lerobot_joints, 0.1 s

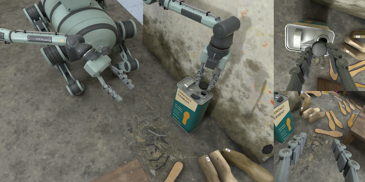R joints 13 29 -54 106 -8 -43 45, 552 -16 324, 75 35 -56, 42 -91 0, 60. L joints 43 4 5 53 0 -97 113, 669 273 320, 0 0 -100, 87 49 -1, 34. Torso joints 26. Camera 992 -207 915, -55 31 -78, 50 87 -1
{"right_j1.pos": 13.3, "right_j2.pos": 29.4, "right_j3.pos": -54.0, "right_j4.pos": 105.7, "right_j5.pos": -8.3, "right_j6.pos": -43.2, "right_j7.pos": 45.4, "right_grip.pos": 52, "left_j1.pos": 43.4, "left_j2.pos": 3.6, "left_j3.pos": 4.8, "left_j4.pos": 53.3, "left_j5.pos": -0.5, "left_j6.pos": -97.1, "left_j7.pos": 113.4, "left_grip.pos": 29, "t1.pos": 26.0}

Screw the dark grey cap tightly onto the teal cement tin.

{"right_j1.pos": 13.4, "right_j2.pos": 29.4, "right_j3.pos": -53.9, "right_j4.pos": 105.7, "right_j5.pos": -8.3, "right_j6.pos": -43.2, "right_j7.pos": 45.4, "right_grip.pos": 52, "left_j1.pos": 43.1, "left_j2.pos": 5.2, "left_j3.pos": 5.6, "left_j4.pos": 53.4, "left_j5.pos": -0.2, "left_j6.pos": -96.7, "left_j7.pos": 112.2, "left_grip.pos": 0, "t1.pos": 26.0}
